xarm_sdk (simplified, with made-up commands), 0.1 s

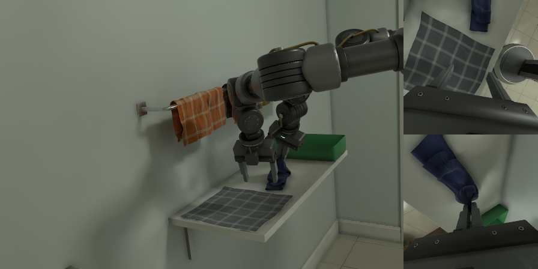R 637 -20 905, 39 -38 -84, 91 2 41, 6. L 598 221 913, 6 -31 -95, -98 -20 0, 76. Base. Camera 41 1253 1339, 57 -79 -23, -82 -56 -12
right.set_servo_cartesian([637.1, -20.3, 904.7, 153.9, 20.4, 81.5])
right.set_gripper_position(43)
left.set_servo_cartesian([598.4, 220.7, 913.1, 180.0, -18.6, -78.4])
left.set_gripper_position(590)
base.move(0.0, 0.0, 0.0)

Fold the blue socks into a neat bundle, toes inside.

right.set_servo_cartesian([638.7, -1.4, 894.3, 152.5, 21.3, 82.5])
right.set_gripper_position(33)
left.set_servo_cartesian([598.1, 225.4, 911.8, 180.2, -18.9, -78.8])
